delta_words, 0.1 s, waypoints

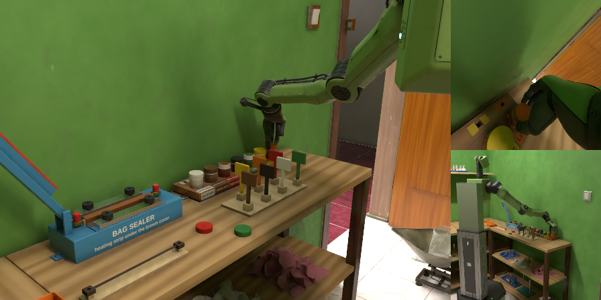R 164 445 1471, 0 100 0, 41 0 91, 37, tips 15 20 125, 24 72 125, 6 72 125, -10 43 55. Base. Camera 1320, 0 30 95, 100 -1 0

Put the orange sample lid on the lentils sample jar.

R down 4 tipaway 0 open 9t500496500i500505500m500505500r500500500 B500500500
